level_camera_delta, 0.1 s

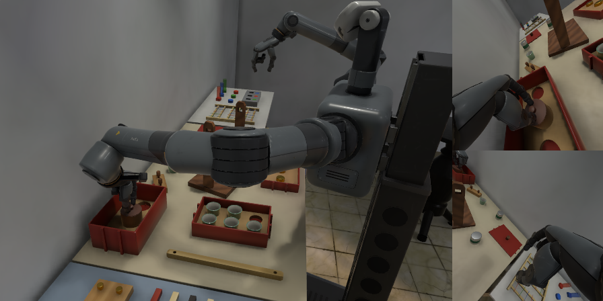R 168 331 1420, 1 100 1, -100 1 -3, 28, tips 17 15 123, 26 76 125, 6 43 74, -13 40 67. L -249 560 738, 1 100 2, 5 2 -100, 6, tips 17 -30 124, 25 -61 125, 6 -45 63, -14 -43 56. Base. Camera 636, 2 46 89, 100 -4 0

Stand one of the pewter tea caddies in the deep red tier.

R500500500500500500501t499500500i500500500m500500500r500500499 L500500500500500500504t500502500i500497500m500501504r500502504 B500500500
